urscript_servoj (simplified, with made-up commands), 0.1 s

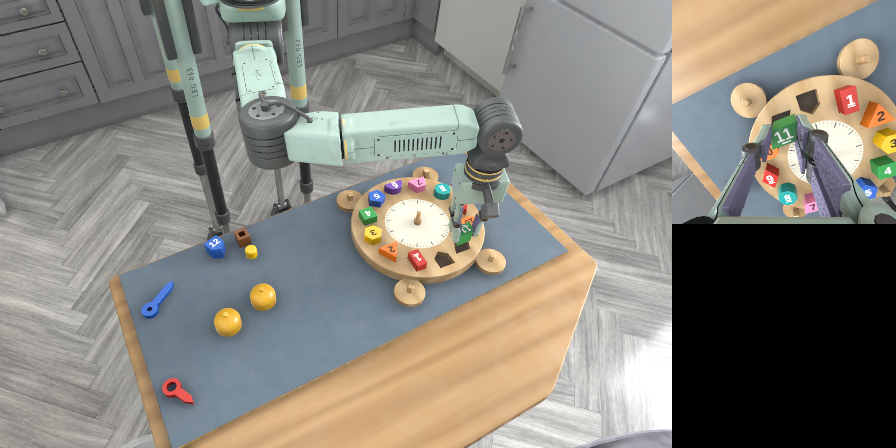R joints 23 95 -86 87 -86 95 88, 757 196 93, 0 0 -100, -41 -91 1, 28. Torso joints 577. Base. Camera 1205 -324 838, -58 31 -75, 47 88 0
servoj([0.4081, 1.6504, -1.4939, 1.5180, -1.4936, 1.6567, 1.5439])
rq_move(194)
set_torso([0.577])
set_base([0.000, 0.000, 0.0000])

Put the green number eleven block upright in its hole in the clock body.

servoj([0.4029, 1.6303, -1.5136, 1.5227, -1.5127, 1.6283, 1.5902])
rq_move(214)
